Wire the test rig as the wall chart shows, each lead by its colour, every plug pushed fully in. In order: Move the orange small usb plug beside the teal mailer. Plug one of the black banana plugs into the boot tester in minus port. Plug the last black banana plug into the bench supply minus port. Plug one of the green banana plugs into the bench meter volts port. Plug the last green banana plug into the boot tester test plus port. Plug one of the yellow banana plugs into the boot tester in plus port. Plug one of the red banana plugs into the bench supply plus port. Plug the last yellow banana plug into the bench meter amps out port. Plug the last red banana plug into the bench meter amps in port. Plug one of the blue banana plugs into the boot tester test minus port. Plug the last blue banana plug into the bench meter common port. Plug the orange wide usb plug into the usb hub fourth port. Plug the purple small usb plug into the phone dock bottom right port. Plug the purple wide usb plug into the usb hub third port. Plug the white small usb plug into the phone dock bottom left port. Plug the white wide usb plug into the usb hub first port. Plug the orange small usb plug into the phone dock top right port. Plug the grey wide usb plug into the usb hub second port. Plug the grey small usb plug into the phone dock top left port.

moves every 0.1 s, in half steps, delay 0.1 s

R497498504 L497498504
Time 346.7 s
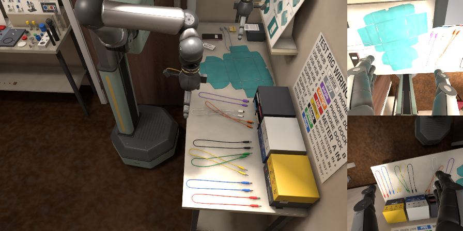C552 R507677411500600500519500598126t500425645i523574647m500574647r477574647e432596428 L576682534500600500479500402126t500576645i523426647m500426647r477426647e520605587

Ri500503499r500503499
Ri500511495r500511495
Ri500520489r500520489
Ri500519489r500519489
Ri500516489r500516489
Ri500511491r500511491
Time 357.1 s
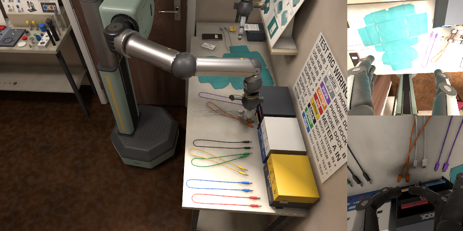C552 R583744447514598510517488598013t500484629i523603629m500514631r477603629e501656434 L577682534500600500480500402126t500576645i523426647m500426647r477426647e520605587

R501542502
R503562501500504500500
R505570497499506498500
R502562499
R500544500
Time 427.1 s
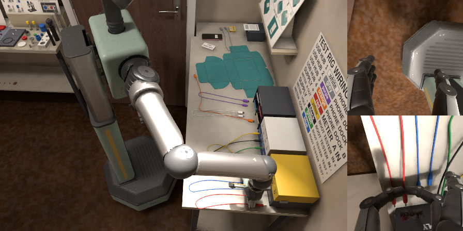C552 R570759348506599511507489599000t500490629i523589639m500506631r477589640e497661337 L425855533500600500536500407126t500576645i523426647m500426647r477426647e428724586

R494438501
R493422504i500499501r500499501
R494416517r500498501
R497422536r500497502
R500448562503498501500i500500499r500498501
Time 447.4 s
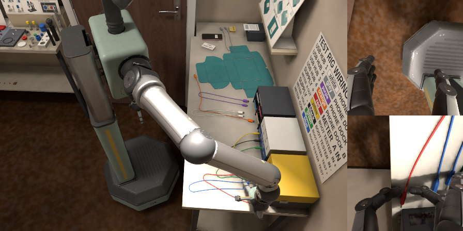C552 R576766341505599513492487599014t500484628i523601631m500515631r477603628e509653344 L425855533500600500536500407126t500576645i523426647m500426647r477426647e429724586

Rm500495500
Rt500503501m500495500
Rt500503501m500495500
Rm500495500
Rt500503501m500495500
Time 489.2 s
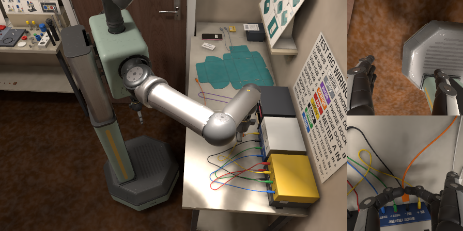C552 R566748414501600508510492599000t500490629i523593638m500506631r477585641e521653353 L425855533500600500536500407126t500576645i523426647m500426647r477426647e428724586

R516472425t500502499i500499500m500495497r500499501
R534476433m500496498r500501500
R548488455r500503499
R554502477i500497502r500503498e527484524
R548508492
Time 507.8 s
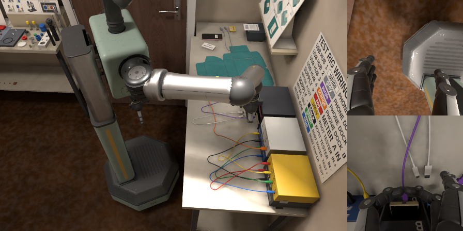C552 R587759451509600501502499600000t500489629i523583642m500505631r477592638e546651395 L425855533500600500536500407126t500576645i523426647m500426647r477426647e428724586

hold
hold
R497500499
hold
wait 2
R499498498495500498500
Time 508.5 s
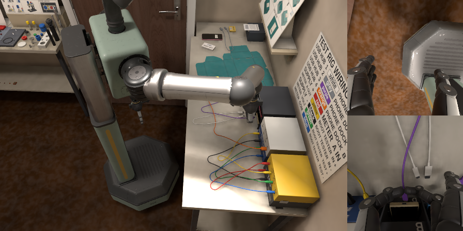C552 R587759451509600501502499600000t500489629i523587640m500505631r477593637e546651395 L425855533500600500536500407126t500576645i523426647m500426647r477426647e428724586

R501498497489502497500
R503496501485506494500
R503498501481508494500
R503498501482506496500
R502498499486504496500
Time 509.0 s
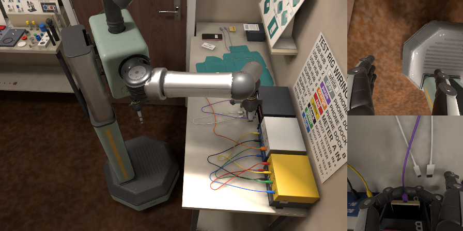C552 R588759451512598488507511599000t500489629i523587640m500505631r477593637e548651405 L425855533500600500536500407126t500576645i523426647m500426647r477426647e428724586

hold
R499498498
hold
hold
R500502500
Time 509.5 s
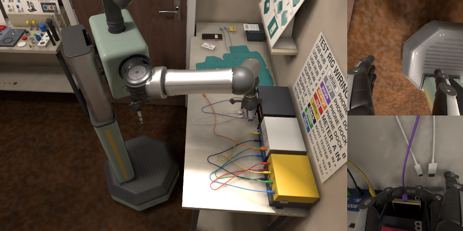C552 R588759450513598483508516598000t500489629i523587640m500505631r477593637e548651407 L425855533500600500536500407126t500576645i523426647m500426647r477426647e428724586

R502504499
R503504496
R503502496
R504502498m500495497
R505500497t500504498i500498501m500494497
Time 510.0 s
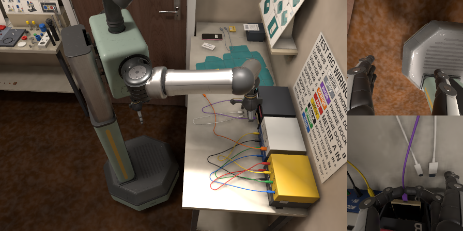C552 R589760450513598484508515599000t500489629i523588640m500505631r477593637e549652408 L425855533500600500536500407126t500576645i523426647m500426647r477426647e428724586

R506498499499496498500t500505497i500496502m500493496r500498501
R506496499499494498500i500494503m500492495r500497502
R509496500499492498500t500506497i500493504m500491495r500497502
R512494498499494498500i500493504r500495503
R520494498499496498500i500493504
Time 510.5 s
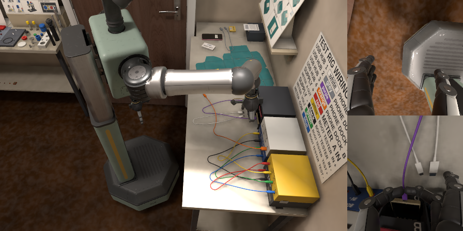C552 R590760450514598484503515599000t500489629i523585641m500505631r477590639e548651407 L425855533500600500536500407126t500576645i523426647m500426647r477426647e428724586

R524496498r500496502
R522496499r500496502
Rr500496502
Rr500496502
Rr500496502
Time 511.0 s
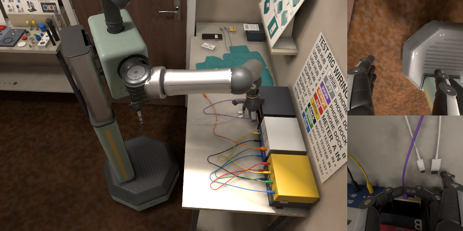C552 R591760450514598484502516599000t500489630i523581644m500505631r477583643e548651408 L425855533500600500536500407126t500576645i523426647m500426647r477426647e428724586

hold
R510498501r500497501
R505498502i500499500
R503498501t500504497i500503498m500495496r500505497
R500498500500500500500t500499498i500515491m500503498r500516491
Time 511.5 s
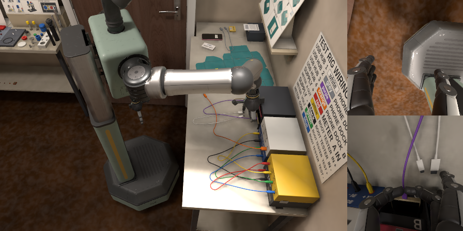C552 R591759450514598484502516599000t500489630i523581644m500505631r477579645e549651408 L425855533500600500536500407126t500576645i523426647m500426647r477426647e428724586

Rt500495499i500512493m500509499r500518489
R498498501i500517488m500510500r500513491
Rt500494501r500510492
R495494498m500503501
R488482500i500503497e498484501
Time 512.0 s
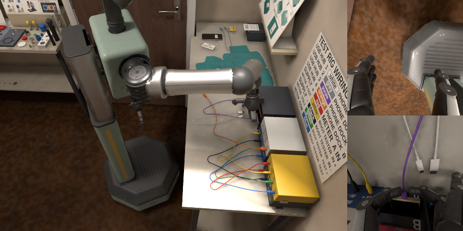C552 R591760450514598484502516599013t500484629i523601631m500515630r477600632e549651407 L425855533500600500536500407126t500576645i523426647m500426647r477426647e428724586

R482470501t500499500r500502498
R467464511t500501500
R457466526504502500500
R472472552511508499500
R491478576518512499500
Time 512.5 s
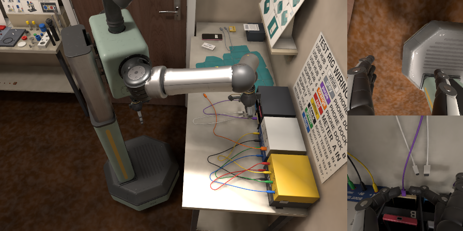C552 R584752455515598487503513599014t500483629i523602629m500515631r477602629e548646406 L425855533500600500536500407126t500576645i523426647m500426647r477426647e428724586

R499482590521514500500
R501482593521514500500e503502539
R500480591521512500500e502502538
R500480582520512498500e502506533
R499486564516510500500e501504522
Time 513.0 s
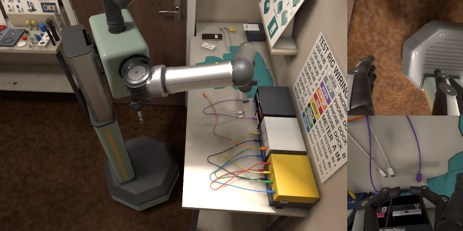C552 R584747480514599503516495599014t500483629i523602629m500515631r477602629e548647415 L425855533500600500536500407126t500576645i523426647m500426647r477426647e428724586

R500490541512506500500e501504518
R500494521
hold
R499498498
hold
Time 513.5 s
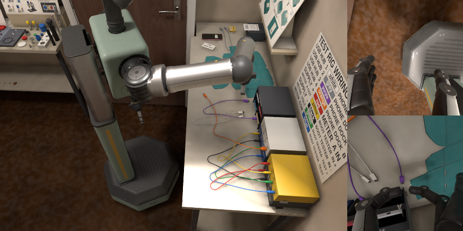C552 R584745488514599509520488597014t500483629i523602629m500515631r477603629e548647418 L425855533500600500536500407126t500576645i523426647m500426647r477426647e428724586

hold
hold
hold
R501498497
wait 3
R499518498
R501542497
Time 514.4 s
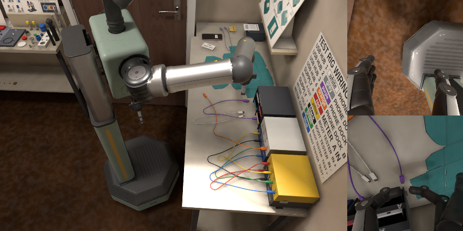C552 R584745488514599509520488597014t500483629i523602629m500515631r477603629e549648418 L425855533500600500536500407126t500576645i523426647m500426647r477426647e428724586

R504562495
R505568497502498499500
R504562495
R502548495
R501534497
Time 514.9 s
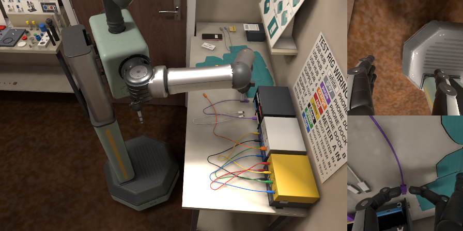C552 R586762487514599509519488597014t500483629i523602629m500515631r477603629e549658420 L425855533500600500536500407126t500576645i523426647m500426647r477426647e428724586

R504526498
R502514499
hold
Rt500500501m500498500
R499502498t500503501m500495500
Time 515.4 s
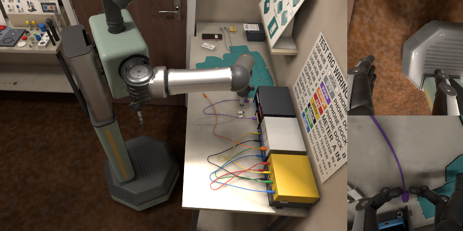C552 R587766487515598509519488597012t500484628i523602629m500515631r477603629e549661421 L425855533500600500536500407126t500576645i523426647m500426647r477426647e428724586

Rm500495500
R500502500t500503501m500495499
Rt500503501m500494499
Rm500495500
Rt500503501m500496500
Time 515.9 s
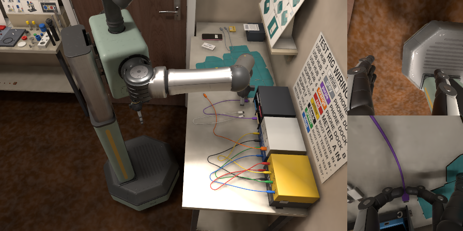C552 R587766487515598509519488597000t500489628i523602629m500507631r477603629e549661421 L425855533500600500536500407126t500576645i523426647m500426647r477426647e428724586

Rt500498501m500499500
Rt500501500i500499501m500496498r500499502
Rt500503499i500495504m500493496r500496503
Rt500504498i500494505m500491495r500494505
Ri500494505r500494505
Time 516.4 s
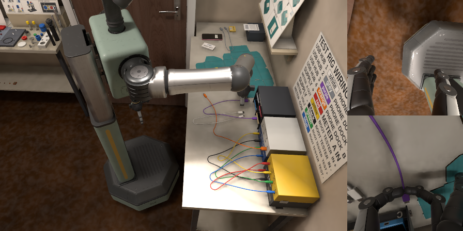C552 R587766487515598509519488597000t500489628i523599632m500505630r477599632e549661421 L425855533500600500536500407126t500576645i523426647m500426647r477426647e428724586

Ri500494505r500494505
Ri500493505r500494505
Ri500493504r500493504
Ri500493504r500493504
R499502498t500504498i500493504r500493504
Ri500493504r500493504
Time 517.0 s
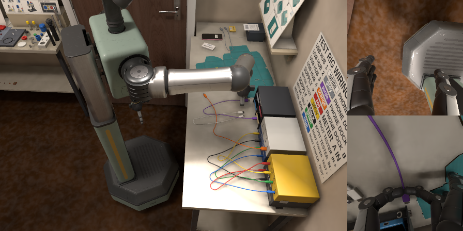C552 R587766487515598510519487597000t500489628i523591637m500505630r477588639e549661420 L425855533500600500536500407126t500576645i523426647m500426647r477426647e428724586

R498500496r500493504
R496490497i500493504r500493504e500490504
R495478496e499482503
R495470498t500504499i500494503m500493496r500496502
R495472498t500502499i500496503m500496497r500499500
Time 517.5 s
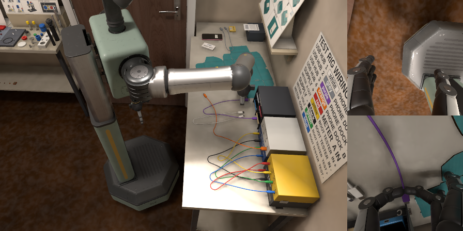C552 R587764487515598510519487597000t500489628i523585641m500505631r477579645e549658420 L425855533500600500536500407126t500576645i523426647m500426647r477426647e428724586

R497482499t500502500i500498501m500496498r500504498
Ri500502500r500507497
Ri500504498r500507496
Ri500504498r500505497
R497494499
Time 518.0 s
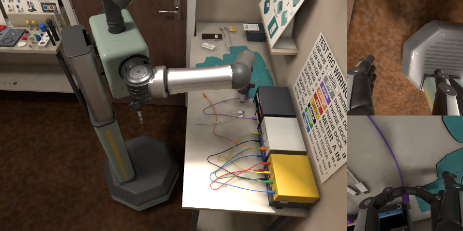C552 R586761487515598510519488597000t500489629i523585641m500505631r477585642e549657419 L425855533500600500536500407126t500576645i523426647m500426647r477426647e428724586

R493478499
R489462497
R484446493499496503500
R483434489498494508500
R480420484497492511500t500503499i500501499m500495497r500501499e494452489
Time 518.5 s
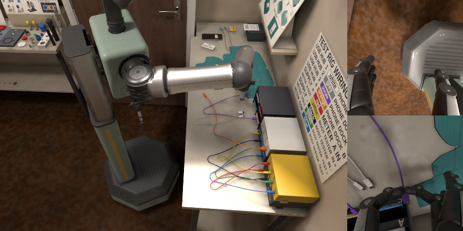C552 R584752486513599510517488598000t500489629i523587641m500505631r477587641e549650416 L425855533500600500536500407126t500576645i523426647m500426647r477426647e428724586

R475408480496490514500i500499500r500499500e491442487
R477398479496490514500t500504498i500497501m500493496r500497502
R480396477498492513500i500495503r500495503
R483398477i500495503m500492495r500495503e479430487
R486398475t500505497i500495503m500491494r500495503e473422488
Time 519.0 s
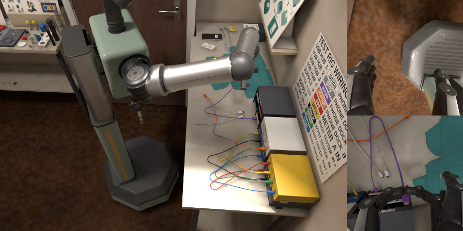C552 R578726481502600508511492599000t500490629i523583642m500505631r477584642e545633410 L425855533500600500536500407126t500576645i523426647m500426647r477426647e428724586

R489392476498500501500i500496502r500496502e468422488
R488396475r500497501e463422491
R489396476i500498501r500498501e459424493
R490400474e460436490
R489416458e459444479
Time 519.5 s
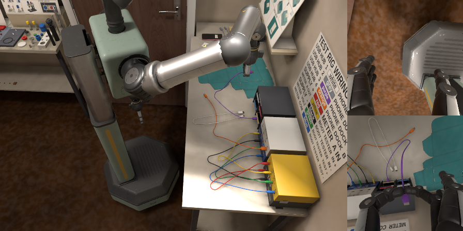C552 R575697475501600508510492599000t500490629i523579645m500505631r477579645e534613405 L425855533500600500536500407126t500576645i523426647m500426647r477426647e428724586

R487438439t500504498m500493496r500499500e463460461
R486486421t500502499i500503499m500495497r500502499e478492439
R488532411i500506497r500506497e491520425
R488554408i500506497r500507496e495532421
R488556411i500506497r500506497e492536422
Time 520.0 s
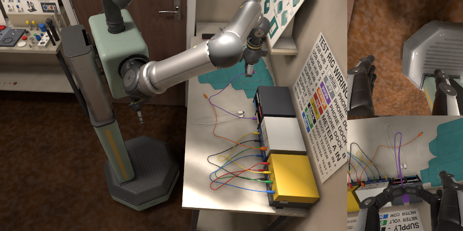C552 R572692456501600508510492599000t500490629i523582643m500505631r477582643e528612387 L425855533500600500536500407126t500576645i523426647m500426647r477426647e428724586

R486554412r500504498e487538427
R485554410i500503498r500503498e486548425
R488554411e486552428
R488558413
R491564418
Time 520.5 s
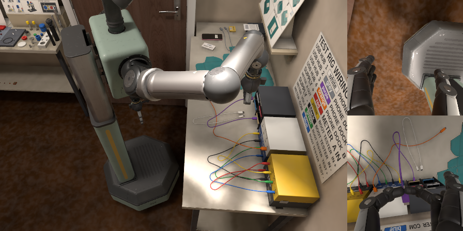C552 R569708431501600508510492599000t500489629i523587640m500505631r477587640e523625366 L425855533500600500536500407126t500576645i523426647m500426647r477426647e428724586

R495572425
R501580436
R508584443e498562471
R514586451e501562477
R520584457500500500500t500503498i500499501m500494496r500499501e504556486
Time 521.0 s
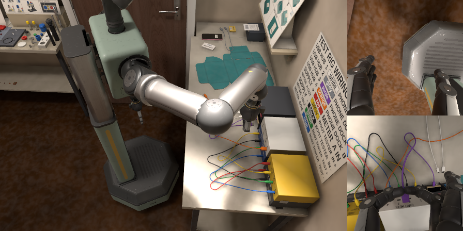C552 R570730412501600508510492599000t500489629i523588640m500505631r477587640e521641355 L425855533500600500536500407126t500576645i523426647m500426647r477426647e428724586

R533564473m500495497e516540505
R542544486i500498501m500494496r500498501e523522517
R543526495t500504498i500497501m500493496r500497502e528512526
R534514500t500503498i500497502m500494496r500496502e521504522
R519504501t500502499i500499501m500495497r500499501
